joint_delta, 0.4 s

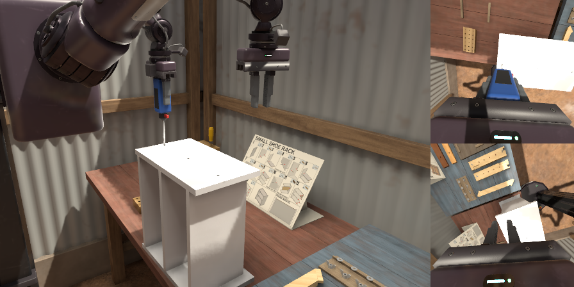R joints 145 48 -130 109 -83 33 -115, 445 -269 572, 0 1 -100, -97 25 0, 20. L joints 139 32 -119 126 -66 32 3, 373 111 526, 2 1 -100, 5 -100 -1, 42. Torso joints 932. Base. Camera -59 -820 711, 54 79 -31, 83 -56 1

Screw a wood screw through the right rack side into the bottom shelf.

R499497500496500501498500 L487503490506512478493490 T499 B500500500
